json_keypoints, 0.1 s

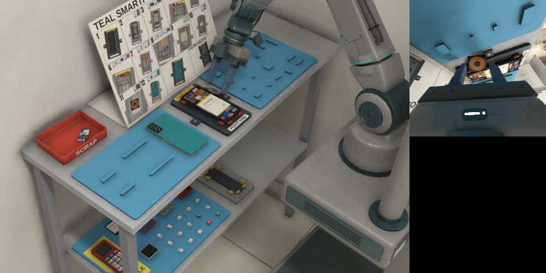R 525 57 36, -4 50 -86, -98 15 14, 54. Base. Camera -347 1124 1134, 47 -55 -69, -74 -67 4
{"arm": {"points": [530.6, -3.5, 139.7, 561.5, 51.6, 31.2, 489.3, 62.6, 41.2]}, "base": [0.0, 0.0, 0.000]}

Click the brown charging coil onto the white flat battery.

{"arm": {"points": [529.5, -2.6, 136.3, 561.7, 52.7, 28.3, 489.5, 64.3, 37.9]}, "base": [-0.2, 0.0, 0.000]}
